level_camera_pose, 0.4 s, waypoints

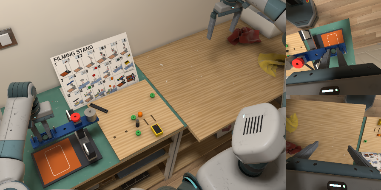R 400 775 1062, 0 100 0, -90 0 -44, 128. L -372 898 537, 1 100 -2, -90 0 -43, 26. Camera 1123, 1 76 64, 100 -2 0
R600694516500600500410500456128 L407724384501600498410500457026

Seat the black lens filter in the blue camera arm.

R600694515 L407724384501600498410500457041
